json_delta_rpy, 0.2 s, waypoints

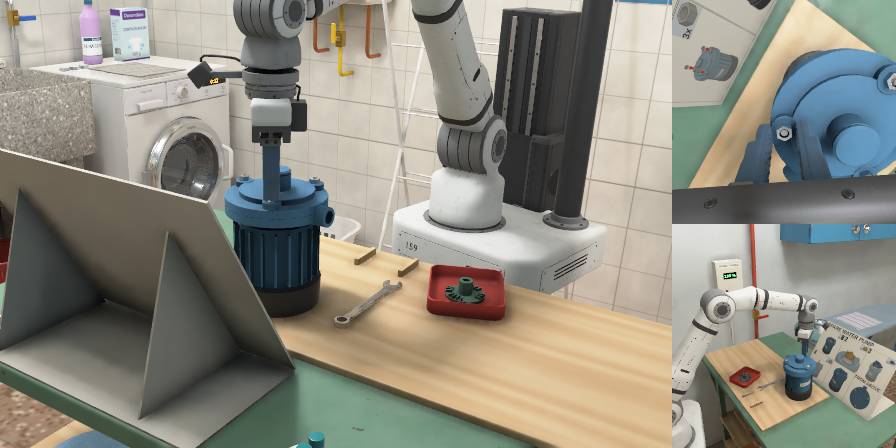R 649 95 202, 0 0 -100, -64 -77 0, 21. Base. Camera 1234 792 493, -67 -66 -35, -71 71 3

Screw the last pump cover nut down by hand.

{"arm": {"position": {"x": 0.1, "y": 0.0, "z": 0.0}, "grip": 0.02}}
